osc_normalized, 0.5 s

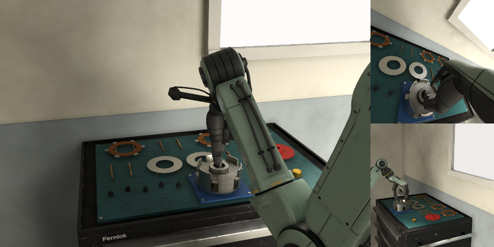R 546 2 98, 1 0 -100, 79 -61 1, 25, tips 19 23 149, 20 83 150, 7 52 89, -13 49 79. Base. Camera -142 362 476, 87 -34 -37, -37 -93 0

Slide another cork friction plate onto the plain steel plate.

[0.000, 0.000, 0.000, 0.000, 0.000, 0.000, 0.78, 0.001, 0.045, 0.000, 0.006, -0.043, 0.001, 0.000, 0.000, 0.000, 0.000, 0.000, 0.000, 0.000, 0.000, 0.000]
